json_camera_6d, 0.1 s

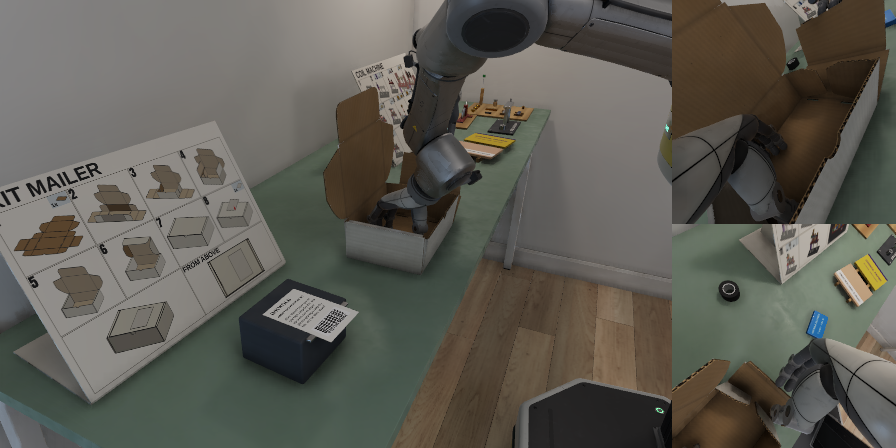R 222 -174 1138, -19 96 -18, 27 23 94, 26, tips 15 29 134, 25 70 135, 7 72 136, -11 73 132. L 132 39 1005, -1 89 45, 59 37 -72, 76, tips 11 -5 134, 24 -97 135, 7 -98 135, -12 -98 131. Base. Camera 1282, 0 -89 -45
{"right": {"position": [0.222, -0.174, 1.138], "rotation": [-0.943, -0.132, 0.305, 0.270, 0.229, 0.935], "gripper": 0.026, "thumb": [0.015, 0.029, 0.134], "index": [0.025, 0.070, 0.135], "middle": [0.007, 0.072, 0.136], "ring": [-0.011, 0.073, 0.132]}, "left": {"position": [0.132, 0.039, 1.005], "rotation": [0.806, -0.259, 0.533, 0.592, 0.366, -0.718], "gripper": 0.076, "thumb": [0.011, -0.005, 0.134], "index": [0.024, -0.097, 0.135], "middle": [0.007, -0.098, 0.135], "ring": [-0.012, -0.098, 0.131]}, "base": [0.000, 0.000, 0.000]}

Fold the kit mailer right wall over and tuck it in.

{"right": {"position": [0.221, -0.159, 1.125], "rotation": [-0.917, -0.167, 0.361, 0.348, 0.104, 0.932], "gripper": 0.027, "thumb": [0.015, 0.029, 0.134], "index": [0.025, 0.072, 0.136], "middle": [0.007, 0.072, 0.136], "ring": [-0.011, 0.073, 0.132]}, "left": {"position": [0.133, 0.049, 1.009], "rotation": [0.801, -0.271, 0.534, 0.599, 0.358, -0.717], "gripper": 0.080, "thumb": [0.011, -0.006, 0.134], "index": [0.025, -0.098, 0.136], "middle": [0.007, -0.107, 0.136], "ring": [-0.012, -0.098, 0.131]}, "base": [0.000, 0.000, 0.000]}
